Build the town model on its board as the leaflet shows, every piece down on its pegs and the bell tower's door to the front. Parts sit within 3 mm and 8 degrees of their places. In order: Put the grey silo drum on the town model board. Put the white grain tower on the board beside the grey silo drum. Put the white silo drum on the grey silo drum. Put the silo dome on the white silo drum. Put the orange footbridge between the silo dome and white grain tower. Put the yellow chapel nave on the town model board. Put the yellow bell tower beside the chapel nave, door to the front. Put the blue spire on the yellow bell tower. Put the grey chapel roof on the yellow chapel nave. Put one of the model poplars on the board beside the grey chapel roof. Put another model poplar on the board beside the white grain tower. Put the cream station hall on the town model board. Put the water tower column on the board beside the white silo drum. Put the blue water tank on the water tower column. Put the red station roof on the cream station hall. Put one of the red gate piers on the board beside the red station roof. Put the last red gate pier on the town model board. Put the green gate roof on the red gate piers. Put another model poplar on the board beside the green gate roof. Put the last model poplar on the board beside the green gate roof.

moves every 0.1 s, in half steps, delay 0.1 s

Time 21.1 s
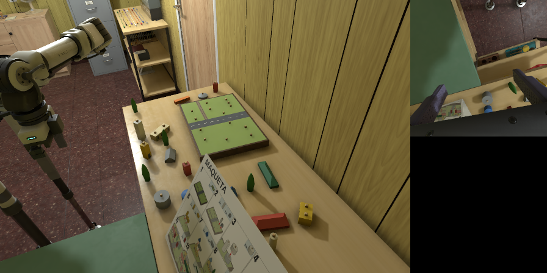C539 R398614369500600499473501596110e406564459

hold
B504498498
B514493494
B528486489
B541480484
B550475480
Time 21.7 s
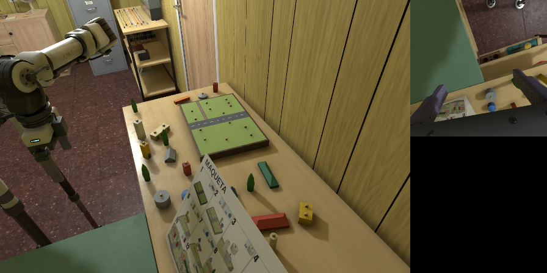C539 R405613365500600499475501597110e412564455

B554472478
B553472478
B548475480
B539480484
B527487489
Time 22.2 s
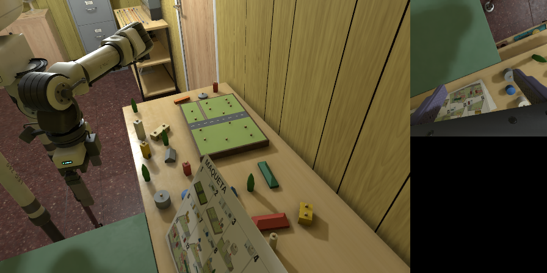C539 R431614347500600500483500599110e447564435

B513494495
hold
hold
hold
hold
